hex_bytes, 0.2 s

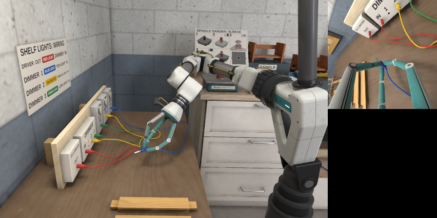R -56 446 786, -58 67 -46, 53 74 41, 10, tips 0 -10 198, 12 4 199, -11 5 199. Base. Camera 529, 1 35 94, 100 -3 0

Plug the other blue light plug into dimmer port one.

93B78B8887FB939937FFF800800800800800800800800800800800800
